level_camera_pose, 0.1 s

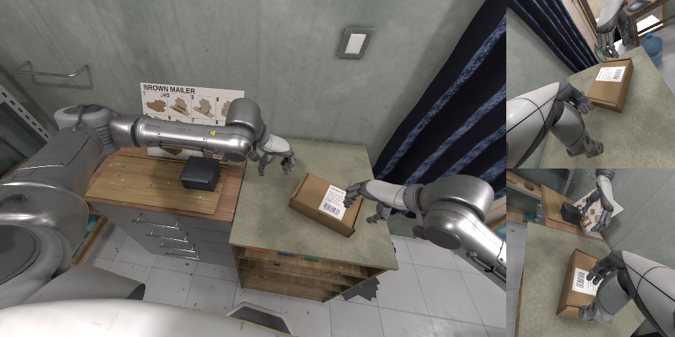R 309 538 285, -3 100 3, -63 -4 78, 52, tips 13 17 134, 25 85 136, 6 85 136, -12 86 132. L 68 510 413, -8 100 -2, -95 -8 -29, 64, tips 12 -11 134, 24 -91 136, 6 -91 135, -11 -91 131. Base. Head 15 50. Camera 1539, 0 77 64, 100 0 0
R577634321497600503437496578052t500500500i500500500m500500500r500500500 L517627353492600498405492471064t500500500i500500500m500500500r500500500 B500500500 E500500

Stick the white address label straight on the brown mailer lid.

R588631315497600505447494584054t500499500i500501500m500501500r500501500 L517628353492600498405492471064r500499500
